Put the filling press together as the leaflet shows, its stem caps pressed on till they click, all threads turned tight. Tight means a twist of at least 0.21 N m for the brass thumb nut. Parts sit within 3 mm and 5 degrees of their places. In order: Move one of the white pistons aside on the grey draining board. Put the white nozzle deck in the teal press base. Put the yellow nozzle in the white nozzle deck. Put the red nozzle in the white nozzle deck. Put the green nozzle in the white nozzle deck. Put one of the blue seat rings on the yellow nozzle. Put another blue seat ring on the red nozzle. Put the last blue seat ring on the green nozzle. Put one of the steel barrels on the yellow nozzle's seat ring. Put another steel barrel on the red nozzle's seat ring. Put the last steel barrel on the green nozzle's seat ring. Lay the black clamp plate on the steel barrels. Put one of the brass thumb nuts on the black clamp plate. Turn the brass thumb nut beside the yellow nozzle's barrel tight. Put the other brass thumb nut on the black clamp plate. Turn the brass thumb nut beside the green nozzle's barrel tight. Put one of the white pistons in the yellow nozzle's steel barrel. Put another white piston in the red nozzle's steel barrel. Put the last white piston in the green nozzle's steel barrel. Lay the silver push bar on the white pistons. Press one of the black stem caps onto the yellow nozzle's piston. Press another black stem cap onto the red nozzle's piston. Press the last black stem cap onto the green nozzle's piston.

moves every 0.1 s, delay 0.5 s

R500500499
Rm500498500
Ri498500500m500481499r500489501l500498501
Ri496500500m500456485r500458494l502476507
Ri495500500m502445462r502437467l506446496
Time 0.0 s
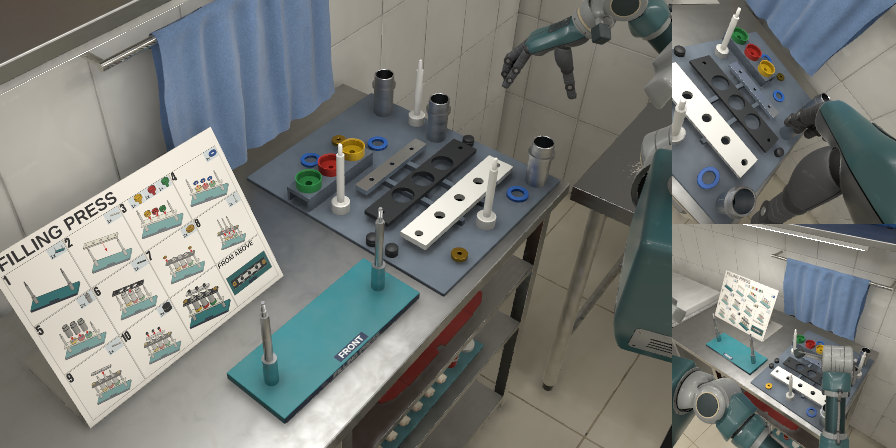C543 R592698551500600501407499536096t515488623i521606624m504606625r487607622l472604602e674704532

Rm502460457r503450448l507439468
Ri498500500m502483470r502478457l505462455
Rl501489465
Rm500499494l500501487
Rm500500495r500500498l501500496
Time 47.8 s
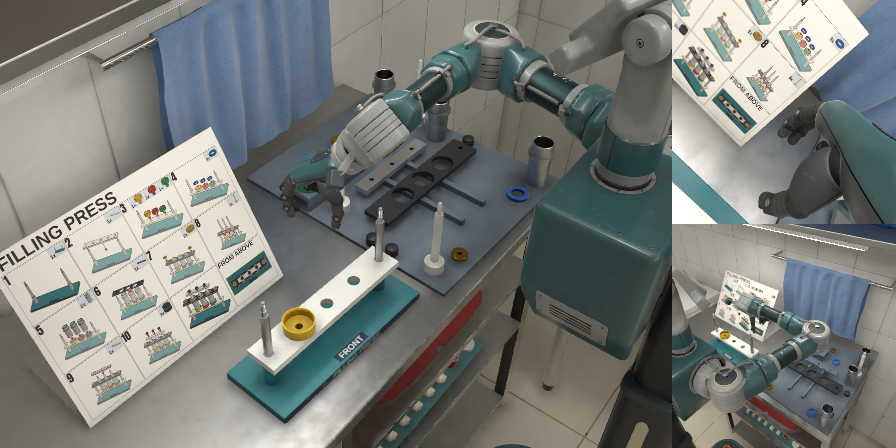C543 R490718490500600499411500545064t515507625i524586626m507586626r490540566l478539559e564677542

R515499552500505500500e535500512
R513505551500505500500
R509512550501505500500
R504524545501505500500
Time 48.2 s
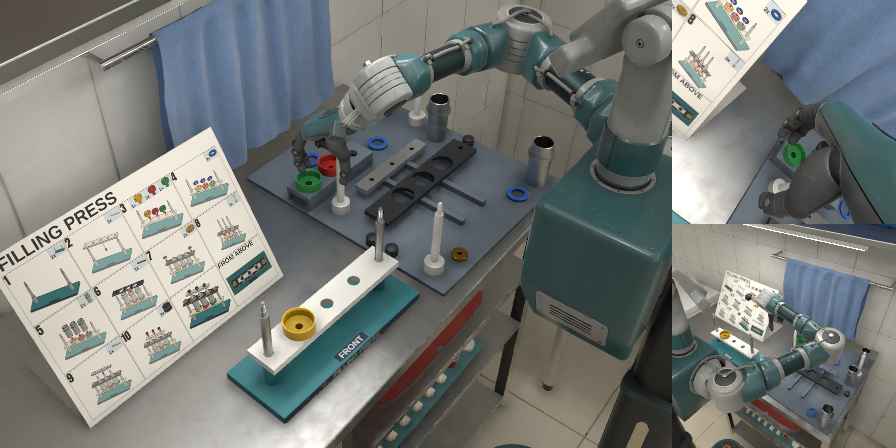C543 R494713513500600500415500552064t515507625i524586626m507586626r490540566l478539559e579674551

R498533539501504500500
R493539532500504500500
R491539524e496516498
R491532515501502500500e496512498
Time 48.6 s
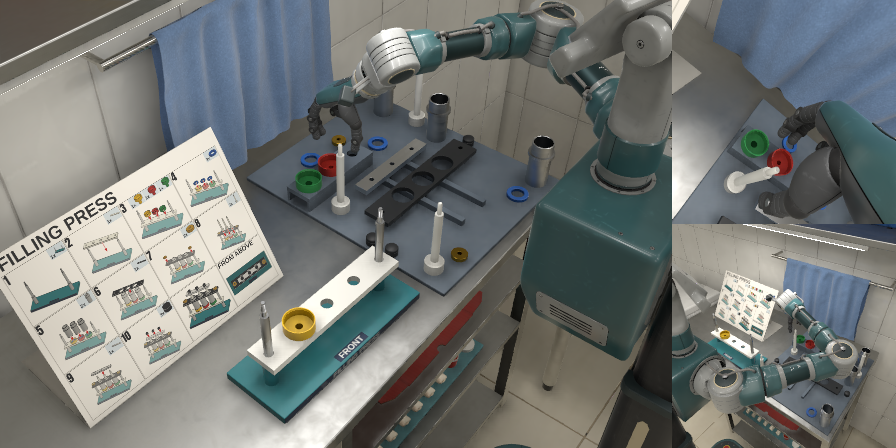C543 R499713535500600499419500558064t515507625i524586626m507586626r490540566l478539559e593675556

R493522508e495508498
R497511502
hold
hold
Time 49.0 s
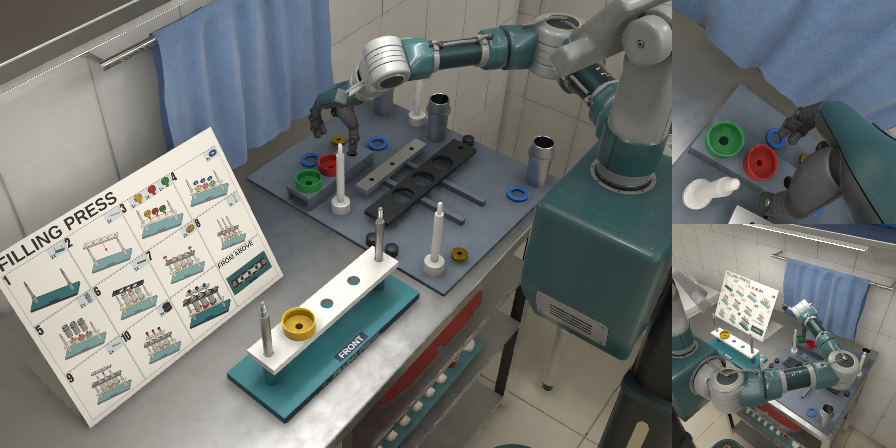C543 R497728551500600499423501563064t515507625i524586626m507586626r490540566l478539559e598681558

hold
hold
hold
R499499498
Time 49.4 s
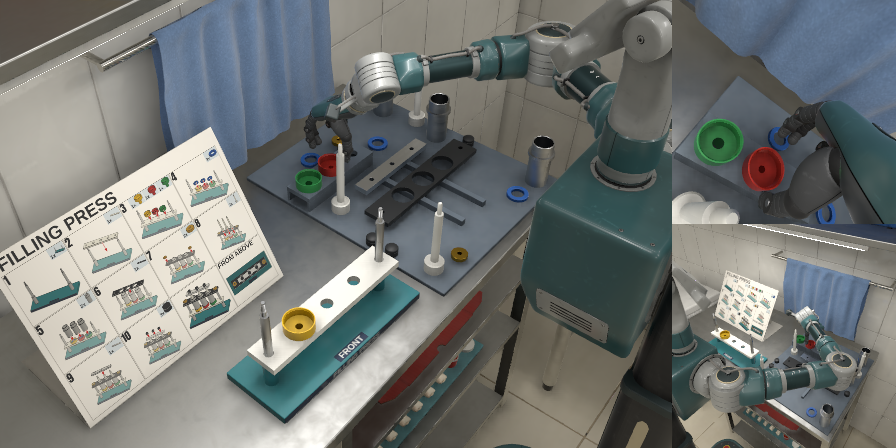C543 R495736555500600500423500564064t515507625i524586626m507586626r490540566l478539559e596685557

R498499498
hold
R500499499
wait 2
R501506498
R502515499m500499500
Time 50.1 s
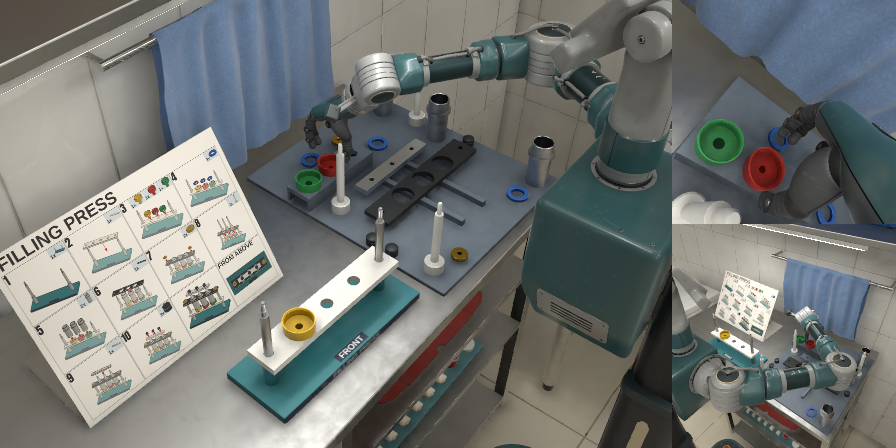C543 R494736555500600500423500564064t515507625i524586626m507586626r490540566l478539559e596685557

R502521499t500504500i500496500m500495500
R501520499
R500514498t500504500i500496500m500494500
Rt500504500i500495500m500494500
Rt500504500m500494500
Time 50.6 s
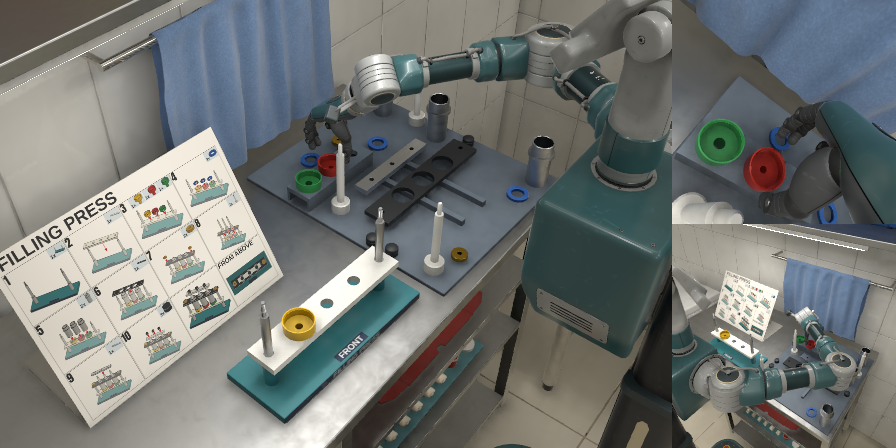C543 R495738554500600500423500564064t515507625i524586626m507586626r490540566l478539559e596686557

Rt500504500i500495500m500494500
Rt500504500i500495500m500499500
Rt500499500i500494500m500499499
Rt500502500i500499500m500497499
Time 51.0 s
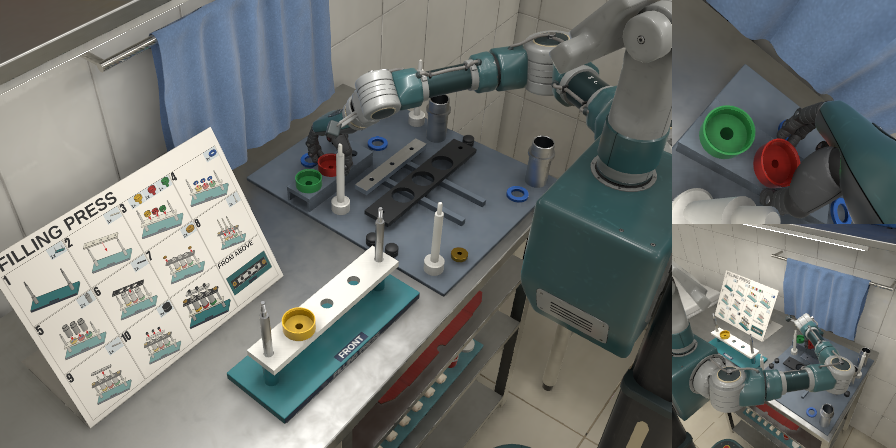C543 R495745555500600500423500564054t515512625i524581626m507579626r490540566l478539559e596690556

Rt501511499i500495499m499492498r500500498l501500499
Rt502521496i499492498m499489497r500500497l501500497
Rt502524495i499489497m499488496
Ri499489498r500500497l501500497
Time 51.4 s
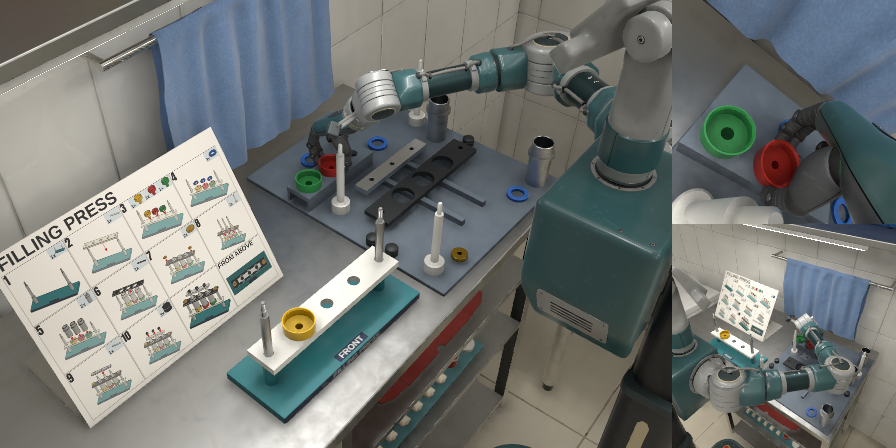C543 R495745555500600500423500564048t515513625i524576626m507577626r490540566l478539559e596689556

R500492499t501524495i499487498m500486496r500500497
R500481499r500500497l500500498
R500469498m500487497r500500497l500500498
R499462497e500483502
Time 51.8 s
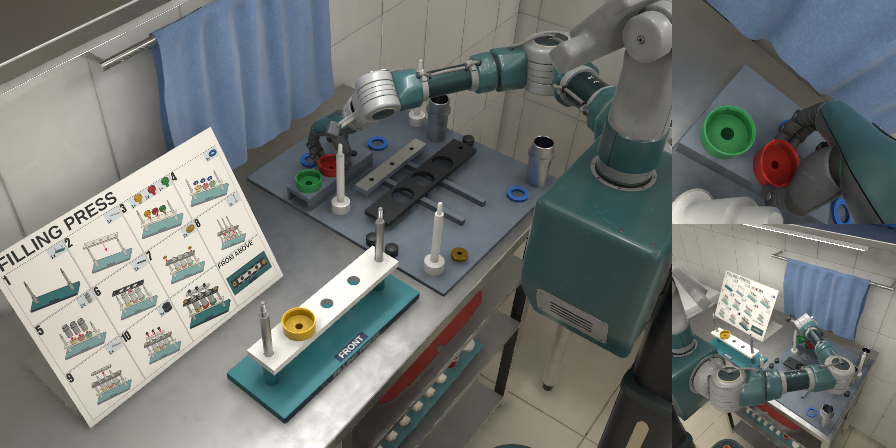C543 R495744555500600500423500564045t515515624i524576625m506575625r490540564l479539557e596689556

R495456491r500501497l500501498e492479500
R489452484500500500500e486478498
R484454474e479478496
R482460467r499501499l500501499
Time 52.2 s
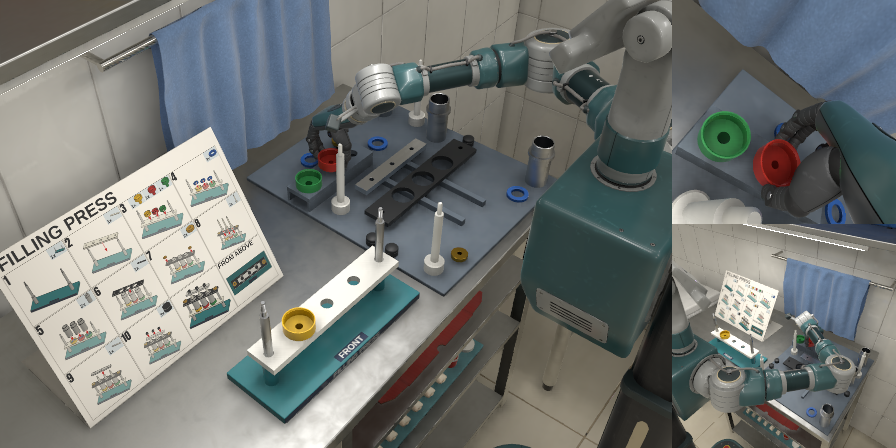C543 R495738555500600500423500564045t515515624i524575625m506575625r491540560l479539554e596687557

R481466460
R482472454
R486479450r500501499l500501499
R490484447e472489486
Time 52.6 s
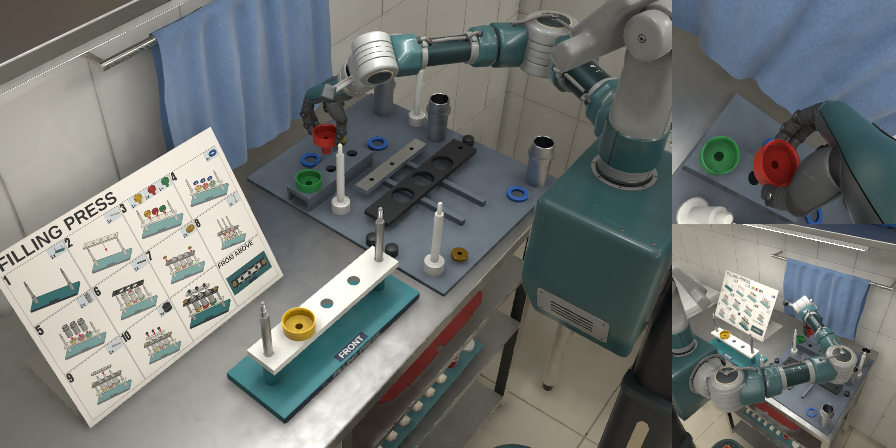C543 R492721550500600500423500564045t515515624i524575625m506575626r491541557l479540552e593680556

R494487445e475488486
R497491444
R498495444
R499497444
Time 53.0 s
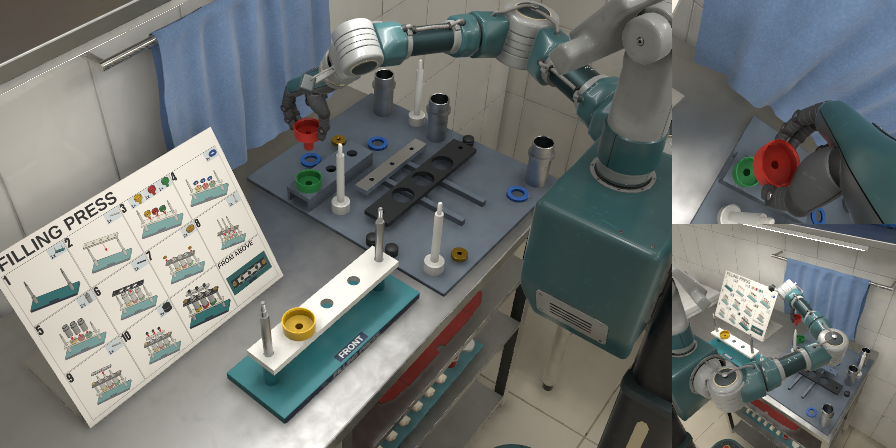C543 R485708533500600500423500564045t515515624i524575625m506575626r490541557l478541552e581673552

R501501444
R502504444e473497477
R505510445500500500500e474499476
R508514446e477493476
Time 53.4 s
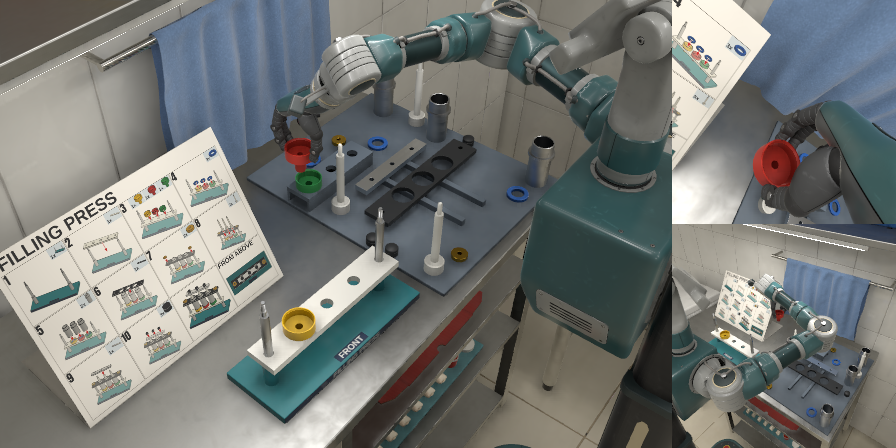C543 R483704511500600500423500564045t515515624i524575625m506575626r490542556l478542551e570668546

R511520449e479493476
R514524452e480500477
R517527456500500500500e482499477
R518528460e484498478
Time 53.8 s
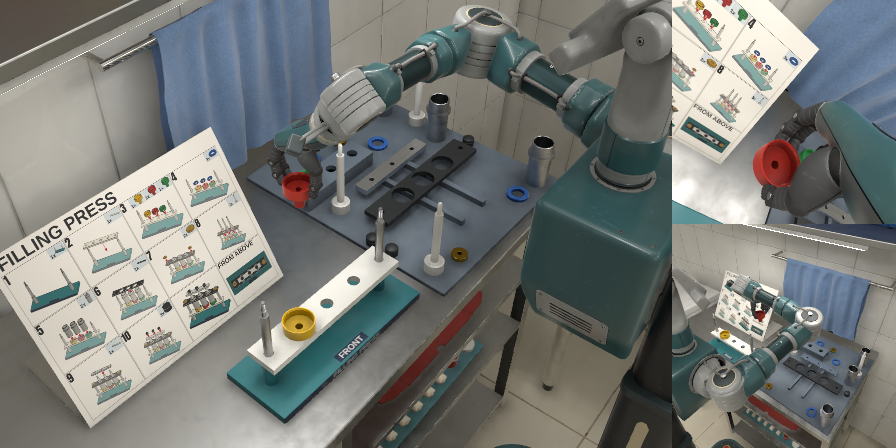C543 R485705485500600500423500564045t515515624i524575625m506575626r490542556l478542551e556667534

R516525468e486503480
R512519476t500524495r500501500
R507511487
hold
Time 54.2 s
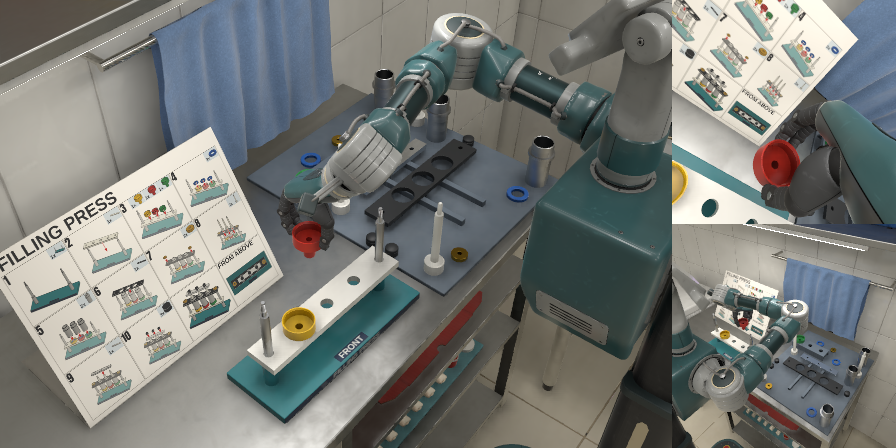C543 R490714467500600500423500564045t515515624i524575625m506575626r490542556l478542551e549665526

hold
hold
hold
R501500499
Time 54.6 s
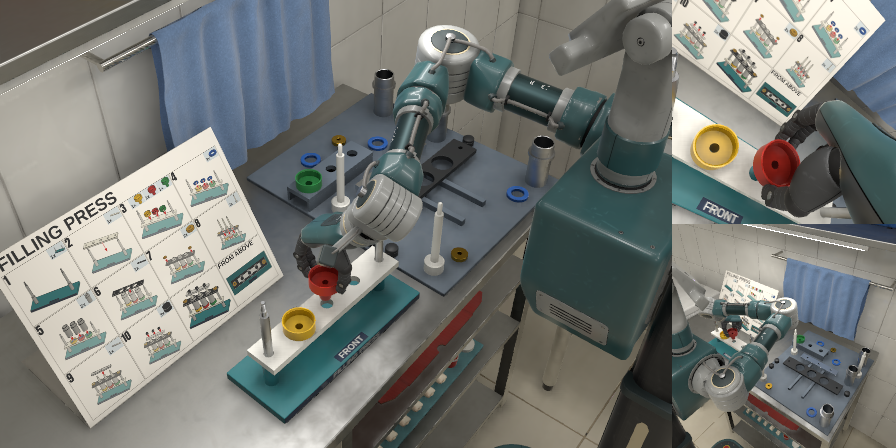C543 R496724455500600500423500564045t514515624i524575625m506575626r490543556l478542551e543667517

hold
R501502500
R500503500
R500504501
R500504501
R500504501
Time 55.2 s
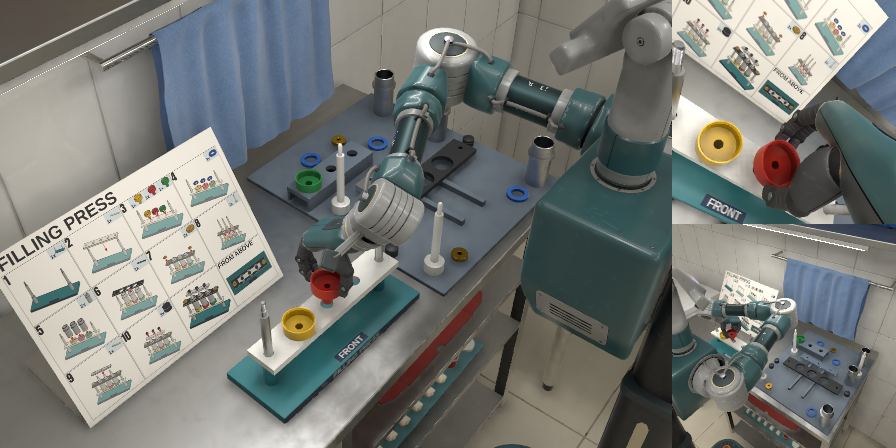C543 R496724455500600500423500564045t514515624i524575625m506575626r490543556l478542551e543667517

R500504500
R500504500
R501505499
R501505499
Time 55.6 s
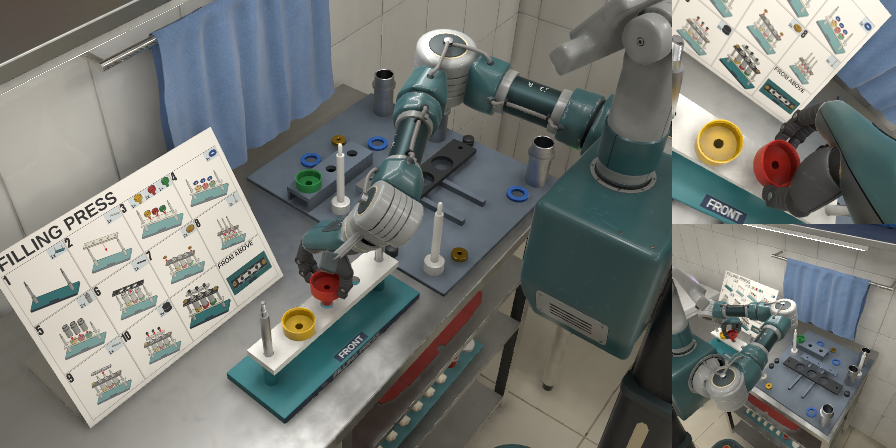C543 R496725455500600500423500564045t514515624i524575625m506575626r490543556l478542551e543668517

R501505499
R501505499
R501506499t503524495i498487497m500487496
R500506499
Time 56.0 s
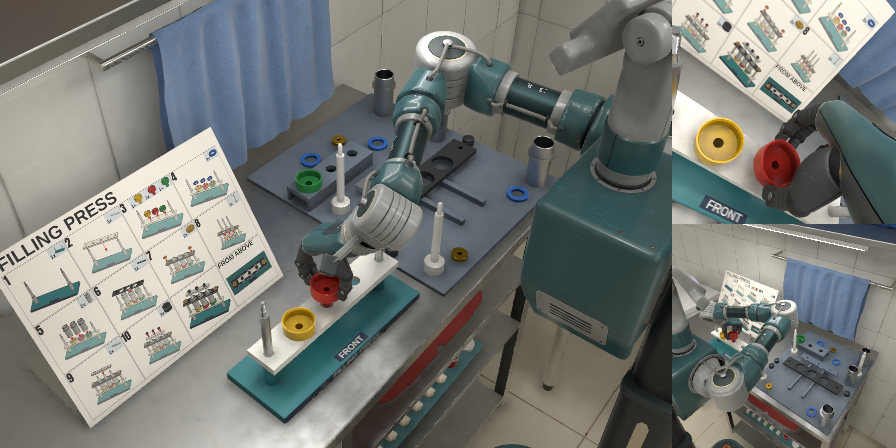C543 R496727456500600500423500564045t514515624i524575625m506575626r490543556l478542551e543669518

R500505499e500510501
R501505499e500514501
R501506500e500515502
R501506500
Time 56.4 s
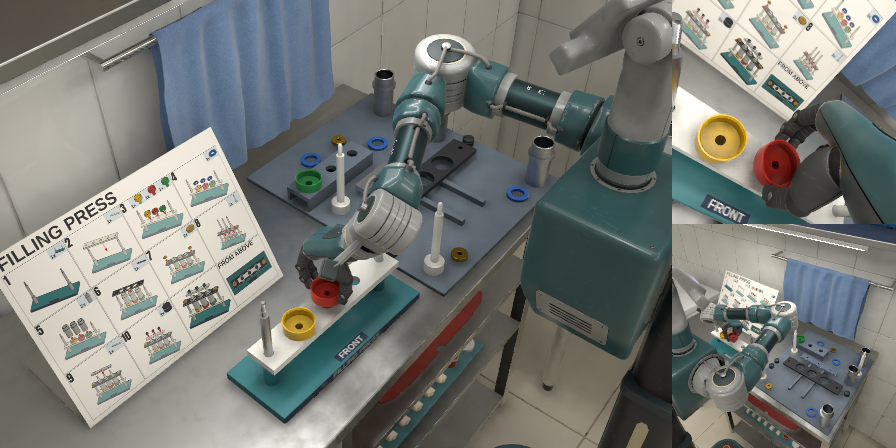C543 R496729456500600500423500564045t514515624i524575625m506575626r490543556l478542551e543670518

R501506499
R500506499
R500504499
R501502499
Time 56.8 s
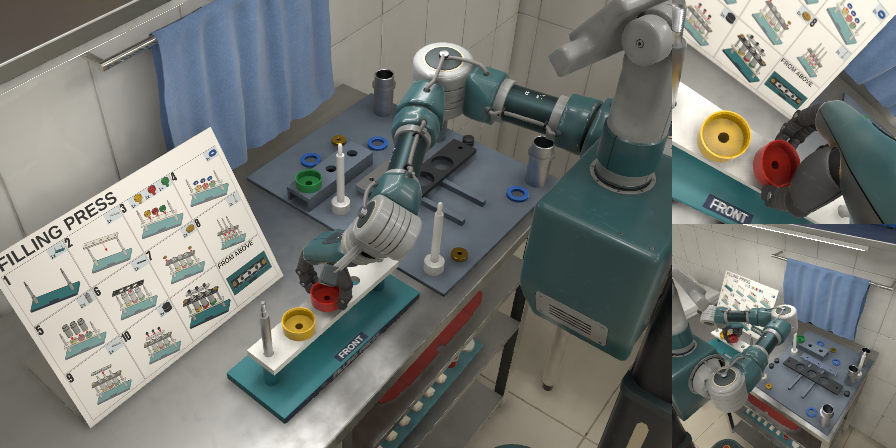C543 R496732456500600500423500564045t515515624i523575625m506574625r490543556l478542551e542674518

hold
hold
Rt500516498i499492499m500492499
Rt500504500i500498500m500498500
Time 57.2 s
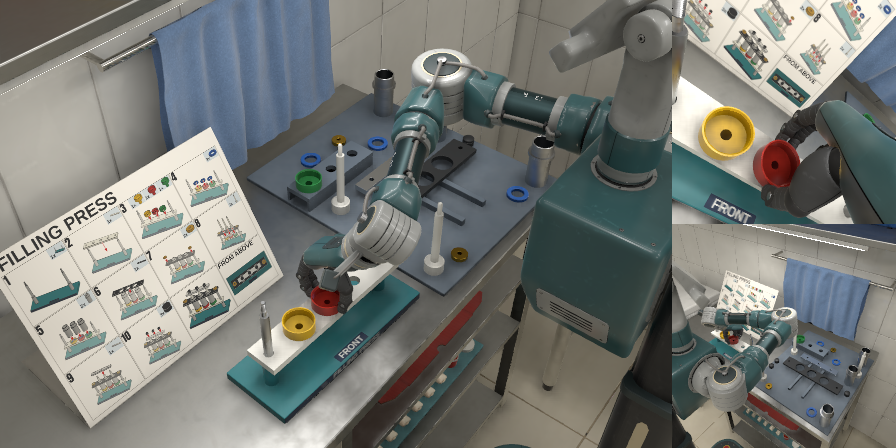C543 R495734456500600500423500564045t515515624i523575625m506574625r490543556l478542551e542677518

Rt500499500i500501500m500501500
Rt500499500i500501500
Rt500498500i500502500m500502500
Rt500498500i500502500m500502500
Rt500494500i500507500m500509500r500499502l500499501
Rt500495500i500507500m500511500r500498504l501497503
Rt500498500r500499503l500499504
Rm500502500r500499506l500499503
Rl500501504
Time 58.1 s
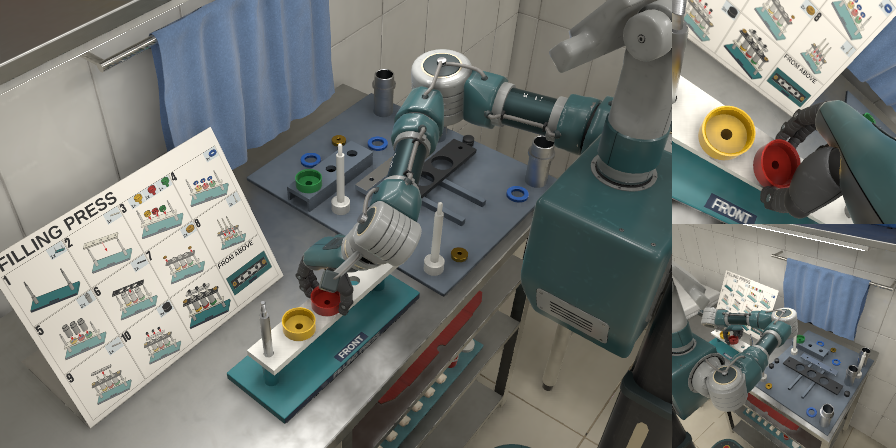C543 R496734456500600500423500564049t515512624i524577625m506576626r490543556l478542551e542677518

Rr500499504l501499504
R500497500m500499500r500500502l501499504
R500487500r500500502
R497477504t500499500i500502500m500501500
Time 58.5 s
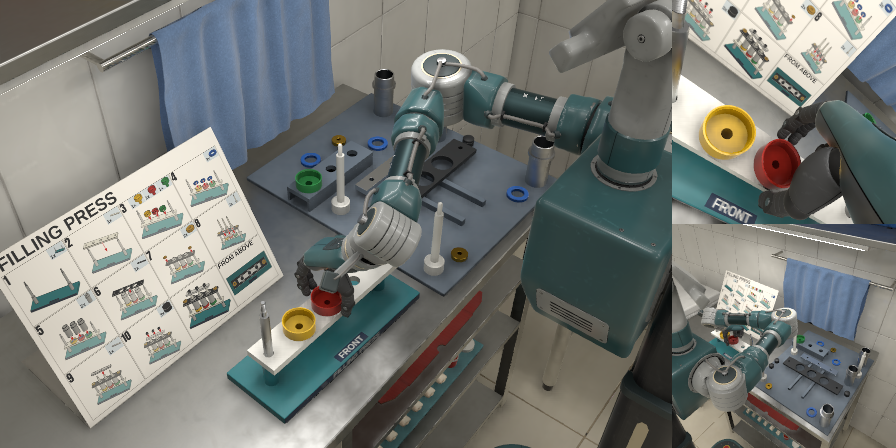C543 R496735456500600500423500564063t515508624i524585625m506587626r490541560l478540554e542677518

R490470514500499500500
R484469526500497500500
R480471536500495500500t500499500
R479475543500494500500e523484527
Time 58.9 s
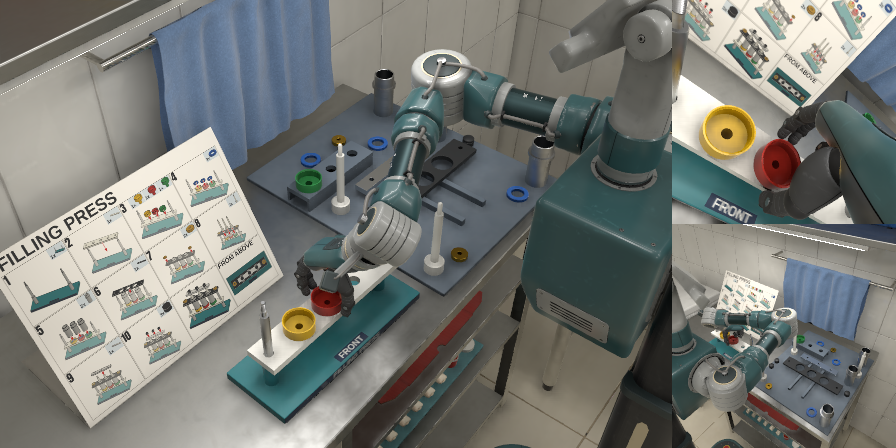C543 R496734456500600500423500564062t515508624i524585625m506586626r490540565l479539559e542676518

R481480547500493500500
R484484550500491501500
R486489552500491501500
R486493553500491500500
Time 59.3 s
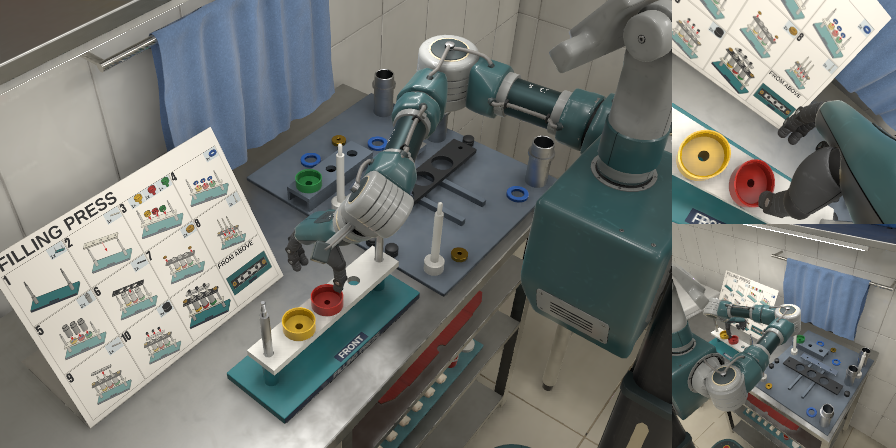C543 R490722463500600500422500562064t515508624i524586625m506587626r490540566l479539559e547670525

R485497552500490500500
R483499551500489501500e523505518
R482501551500490501500
R481503551501490500500
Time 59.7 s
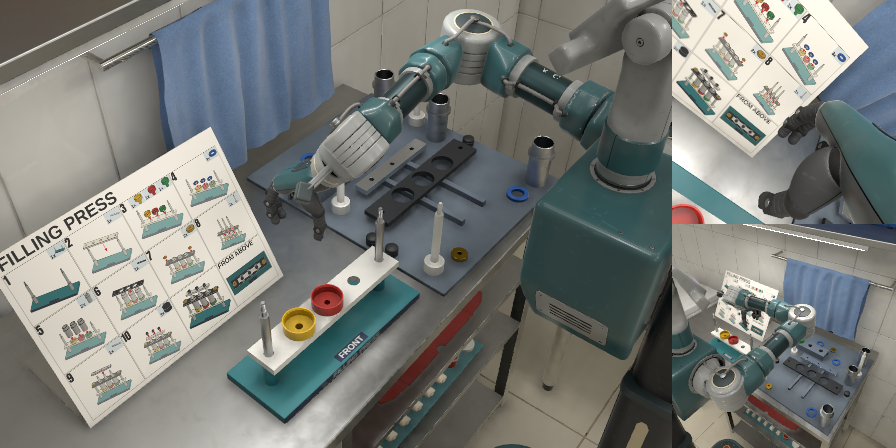C543 R482714484500600500415500553065t515507624i524587625m506587626r490540566l479539559e559667537

R482506551501490500500
R485507550500491501500
R493511548500492501500
R503515543501493500500
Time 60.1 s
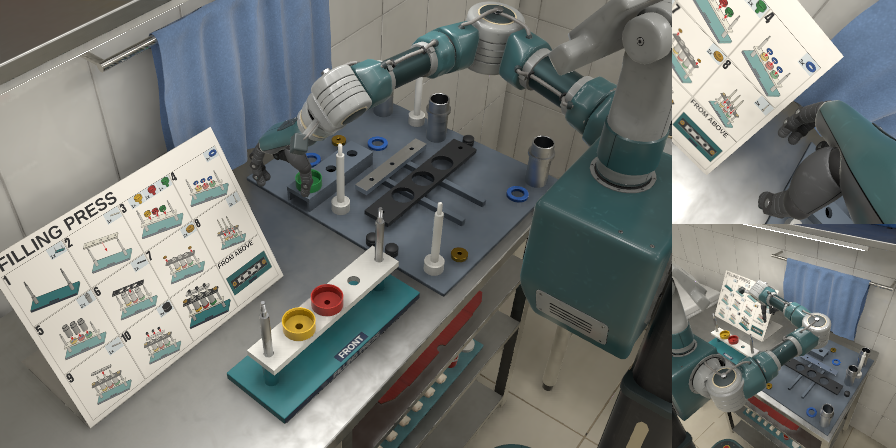C543 R475713506500600499408500540065t515507624i524587625m506587626r490540566l479539559e568669544

R518521533501494500500e523511513
R529525522500495501500
R536530512500496501500
R535531505500498500500
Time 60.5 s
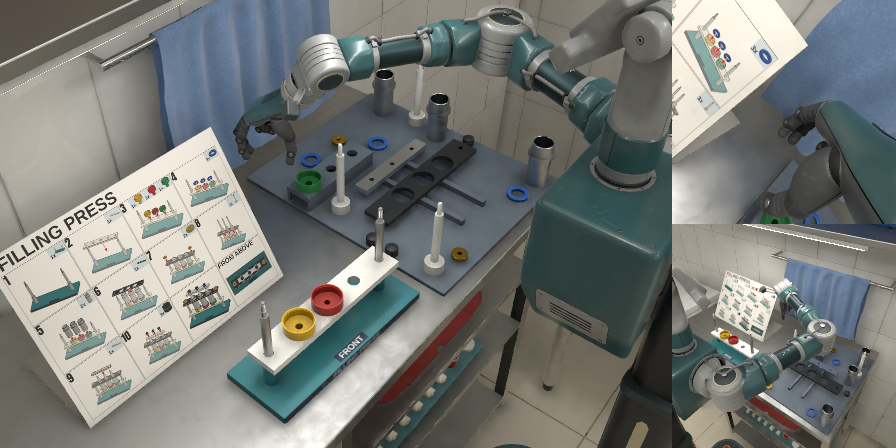C543 R468715525500600499404500528065t515507624i524587625m506587626r490540566l479539559e570673546

R525528500
R513521498
R504511498
R501504499
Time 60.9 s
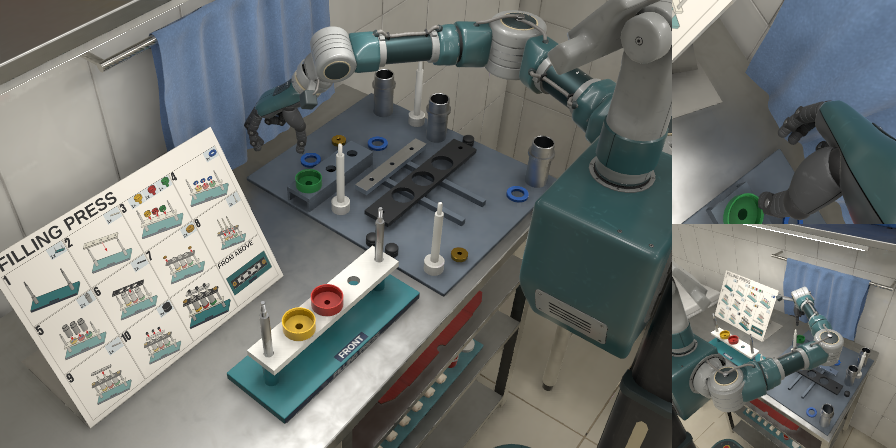C543 R475725541499600500402499518065t515507624i524587625m506587626r490540566l479539559e584680553

hold
hold
R501508498
R501517498t500503500i500497500m500497500
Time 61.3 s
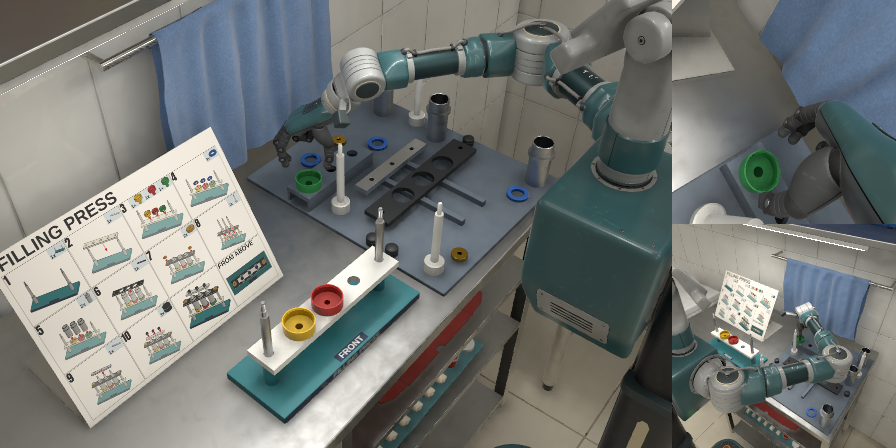C543 R484735542499600500402499517065t515507624i524587625m506587626r490540566l479539559e590684555

R501522498t500505500i500495500m500495500
R500519499i500495500m500495500e499505499
R500511498t500504500i500495500m500495500e497502499
Rt500504500i500495500m500495500
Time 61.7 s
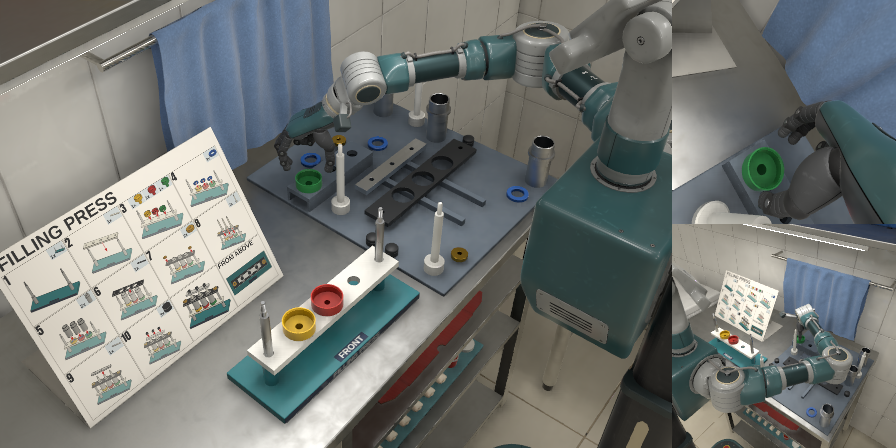C543 R484736542500600500402500517065t515507624i524587625m506587626r490540566l479539559e590684555

Rt500504500i500495500m500495500
Rt500504500i500495500m500494500
Rt500499500i500495500m500494500
Rt500508499i500497500m500497499l500500499
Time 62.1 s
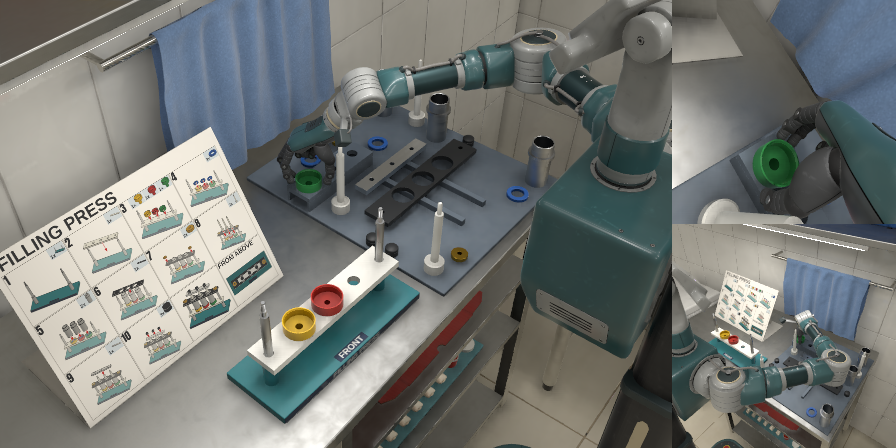C543 R484744542500600500402500518055t515511624i524582625m506582626r490540566l479539559e590687555

Rt501518498i499494499m500494498r500500497l500500498
Rt502526495i499491498m500491496l501500497
Rt502523496i499490498m500490497r500500497
Rt502524495i499487498m500487497r500500497l501501497
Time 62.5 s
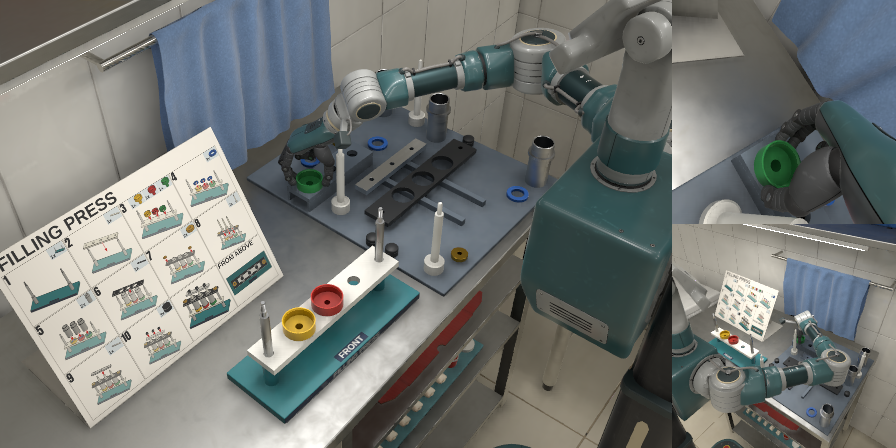C543 R484744542500600500402500518048t515513625i524576625m506576626r490540566l479539559e590687555

R500497499m500487497
R500488499t501524495r500500497l500500498
R500478499r500500497l500500498
R497475497
R494478494r499501498l500501498
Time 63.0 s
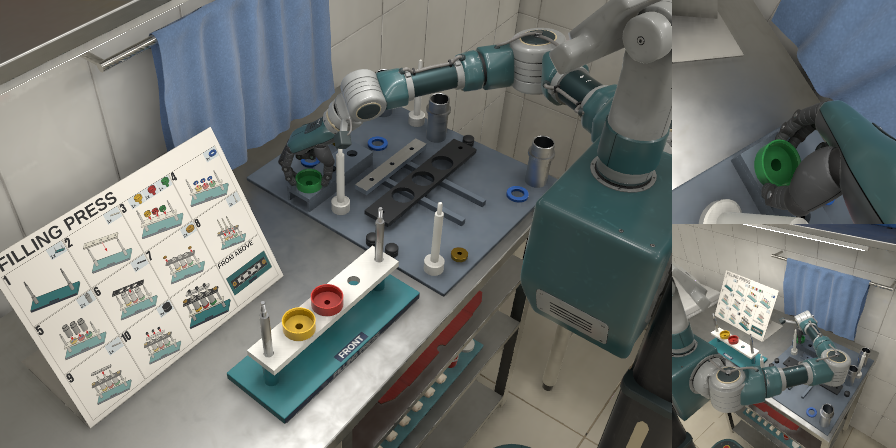C543 R484744542500600500402500518045t515516624i524576625m506576625r490540563l479539557e590687555

R488485483500501500500
R486489471500502500500
R493489457500504500500t502524495r500501499l500501499
R503486450501506500500e486492495
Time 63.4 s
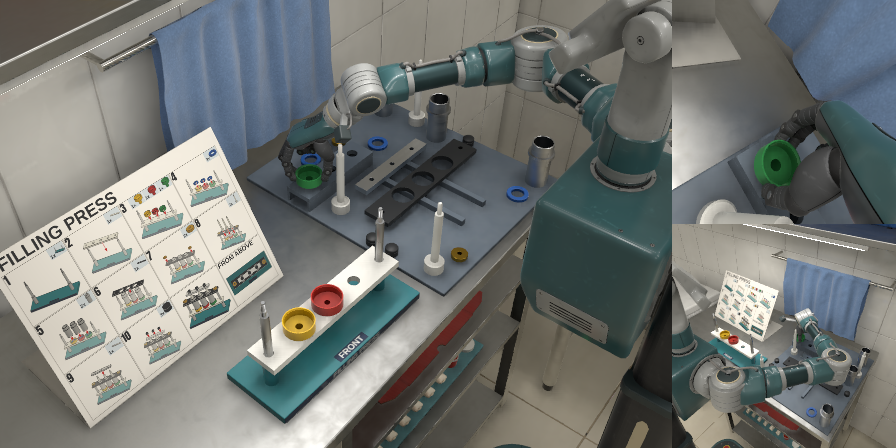C543 R484739542500600500402500518045t515516624i524576626m506576625r491540559l479540553e590685555

R511484447501507500500e489490496
R514484447500507500500r500501499l500501499e487488495
R516485448500508499500
R518485448500509499500
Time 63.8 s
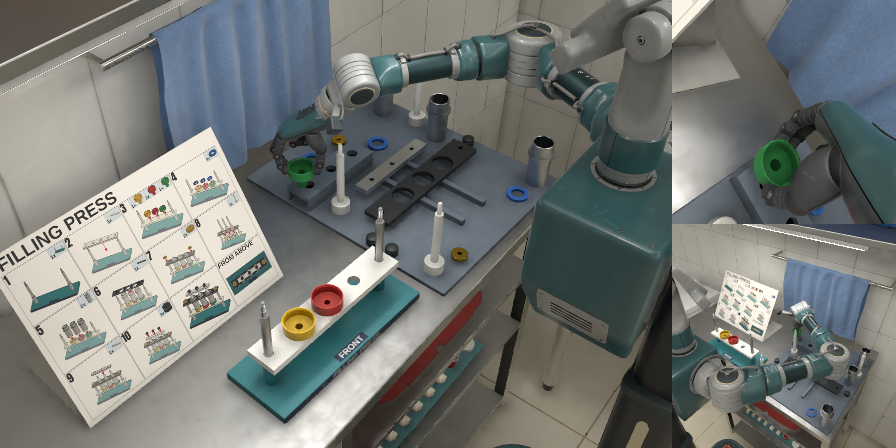C543 R480733536500600499402500519044t515516624i524575626m506576625r490541558l479540552e585683554

R518485447500509500500
R519488447500509500500
R520492447500508499500e472493483
R521497447500507499500e470495480
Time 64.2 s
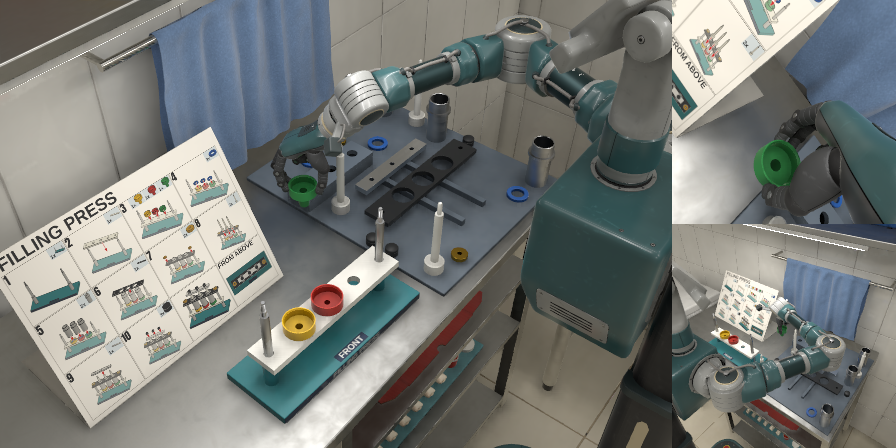C543 R484727515499600500404499528044t515516624i524575626m506576625r490542557l478542551e580679552

R523502450500506499500e470498477
R524507455500505500500e473503477
R521508465500503500500e480506483
R516507475e486505486
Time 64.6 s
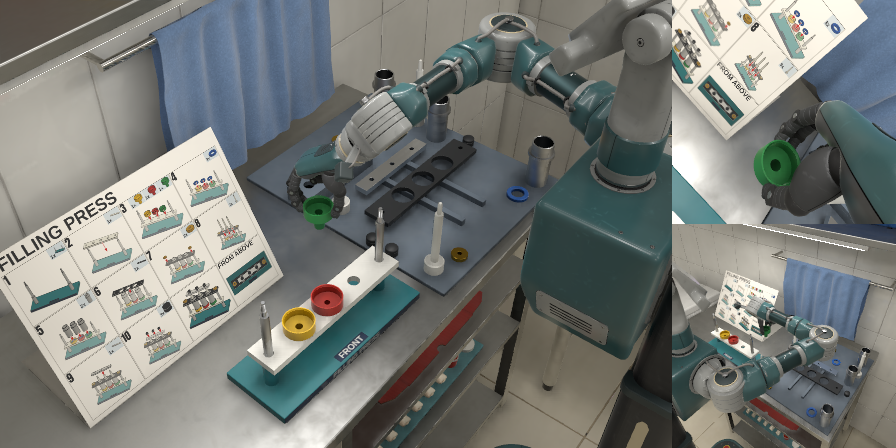C543 R493721491499600500409499542045t515516624i524575626m506576625r490542556l478542551e568675545

R509504487500501499500
hold
hold
R500500499
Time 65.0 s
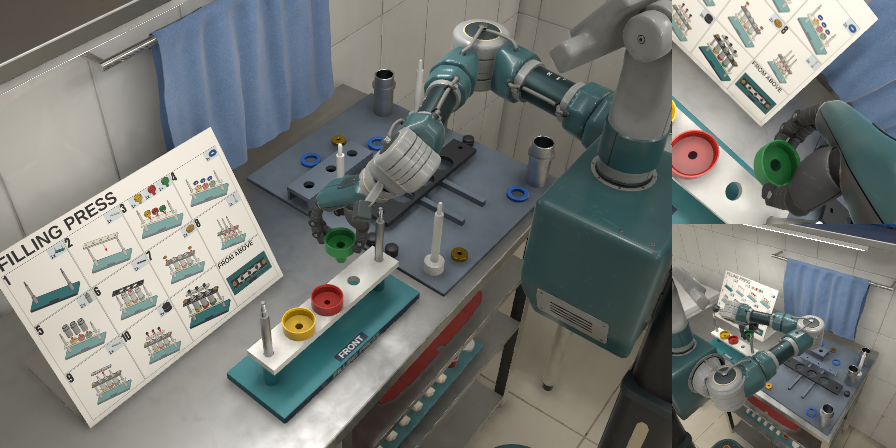C543 R503723472499600500413499549045t515516624i524575626m506576625r490542556l478542551e557676536

hold
hold
hold
R500501498
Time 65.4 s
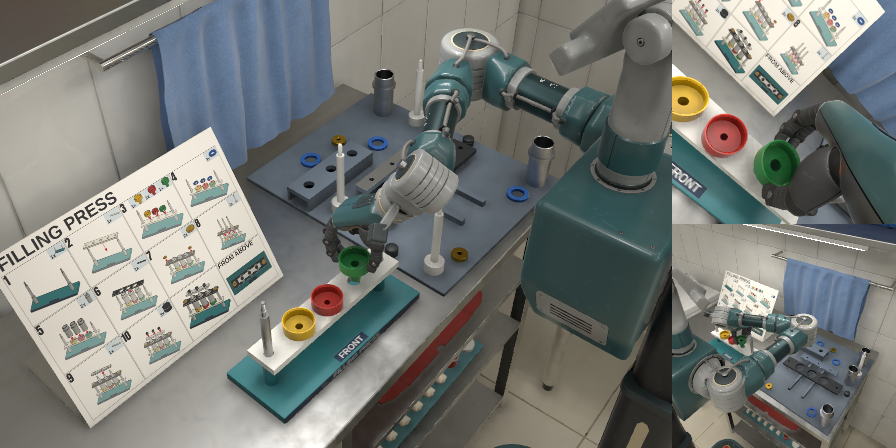C543 R507724468500600500414500550045t515516624i524575626m506576625r490542556l478542551e555676534

hold
Rt503524495r500501500
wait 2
R500500500
R500502500
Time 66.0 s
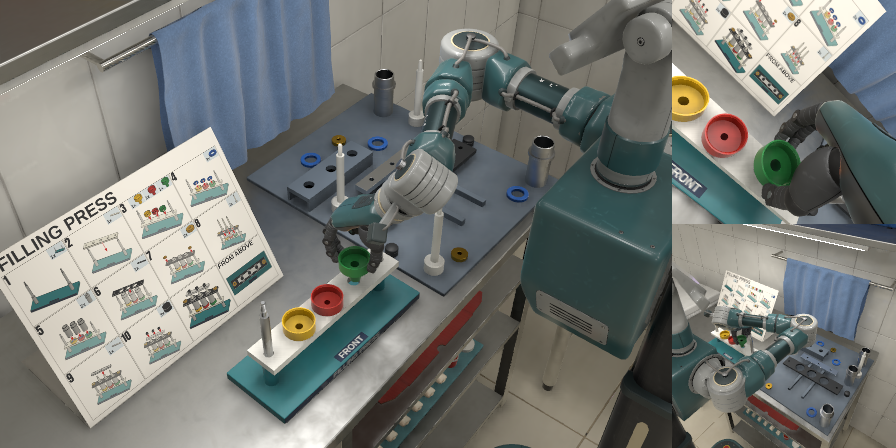C543 R507724467500600500414500550045t515516624i524575626m506576625r490542556l478542551e555676534

R499503500
R499503500
R499503500
R500505500
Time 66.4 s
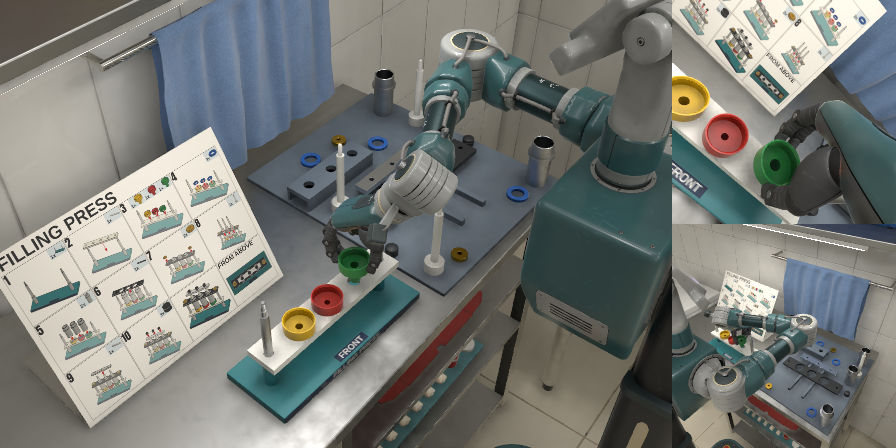C543 R507724467500600500413500550045t516516624i524575626m506576625r490543556l478542551e555676534

R500505499
R500505499
R500505499
R500506499
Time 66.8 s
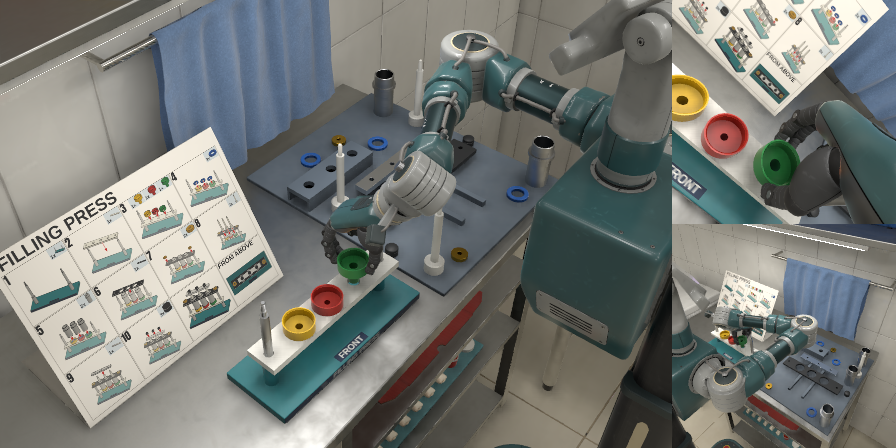C543 R506726468500600500414500550045t516516624i524575626m506576625r490543556l478542551e555677534

R500506498
R500506498
R501505499
R501505499
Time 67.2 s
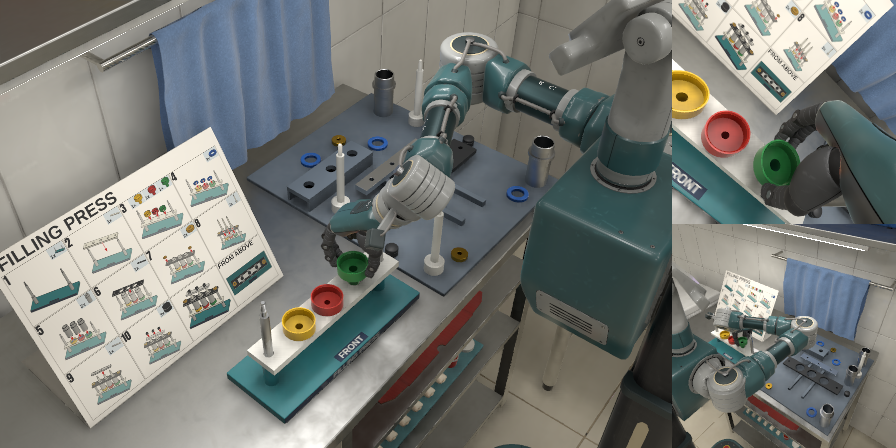C543 R506728468500600500414500550045t516516625i524575626m506576625r490543556l478542551e555679534

R500505499
R500506499
R500505499
R500505499
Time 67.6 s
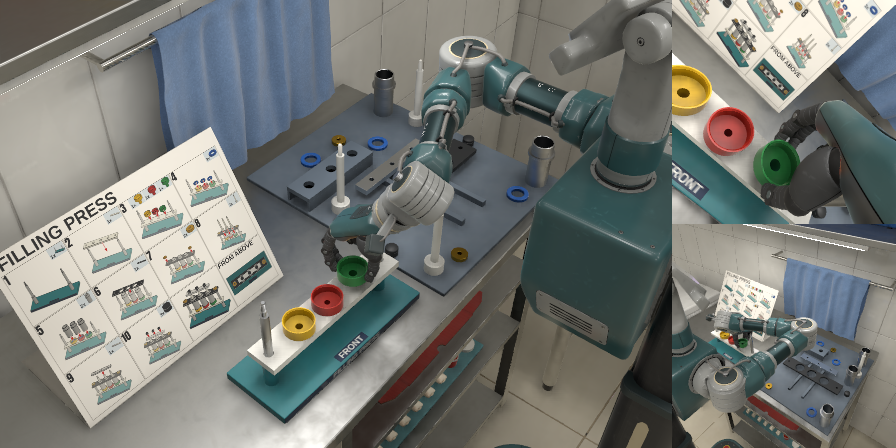C543 R506730468500600500414500550045t516516625i524575626m506576625r490543556l478542551e555680534

R500504499
hold
R501501498
hold
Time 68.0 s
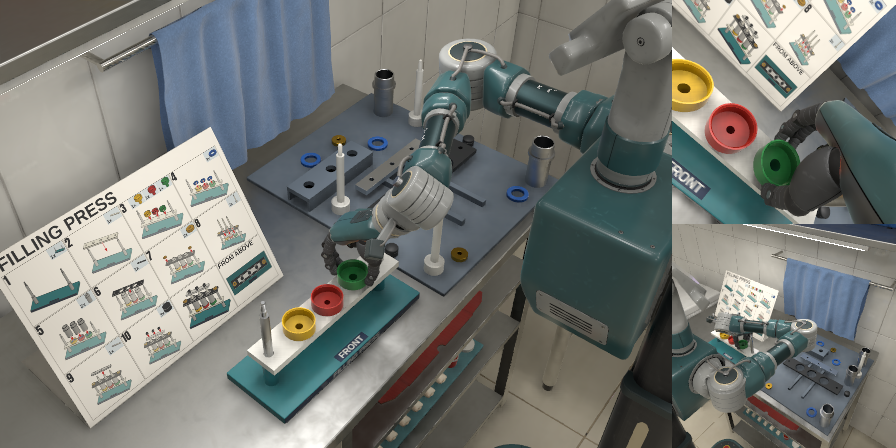C543 R506733468500600500414500550045t516516625i524575626m506576625r490543556l478542551e555681534

hold
Rt500512498i499494499m500494499
R500501499t499500500i500499500m500499500
Rt500499500i500501500m500501500
Rt500499500i500502500m500502500
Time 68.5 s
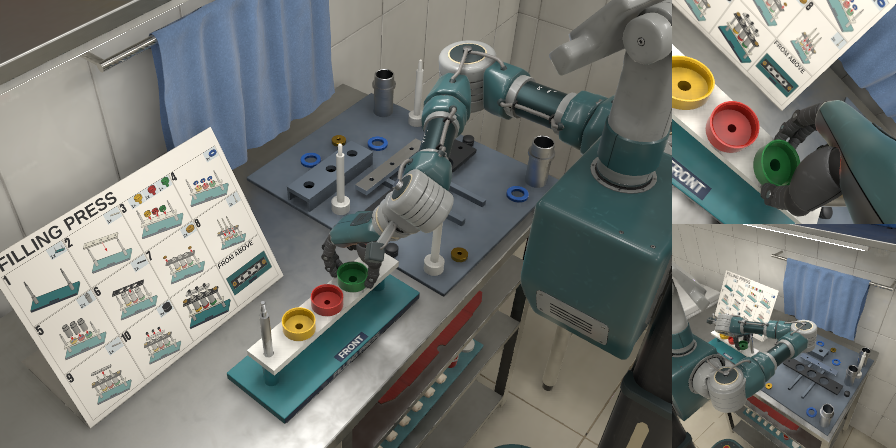C543 R506734468500600500414500550044t516516625i524575626m506575625r490543556l478542551e555682534

Rt500499500i500503500m500503500
Rt500498500i500503500m500503500
Rt500493500i500508500m500508500r500498503l500498503
Rt500495500i499507500r500497504
Rr500498507l501498506
Rt499500500l500500504
Rr500500504l500500502
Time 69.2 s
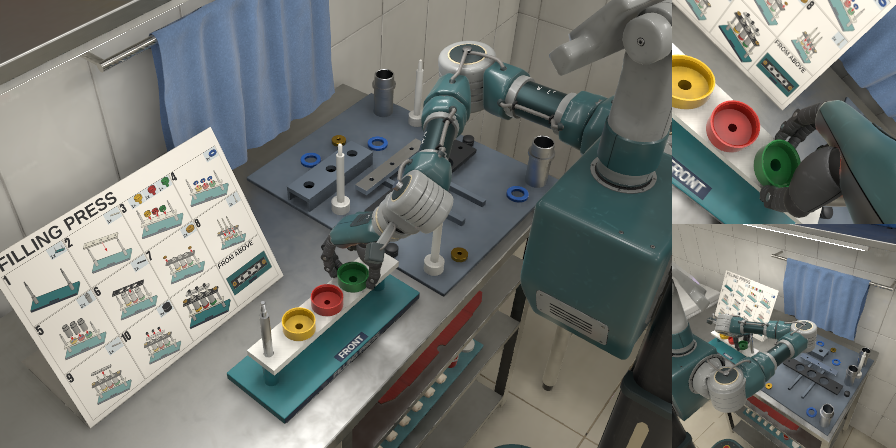C543 R506734468500600500414500550050t516513625i525578626m506578626r490543556l478542551e555682534

Rl500500502
R501496499r500500502
R501488498
R500483498l501500501e500487502
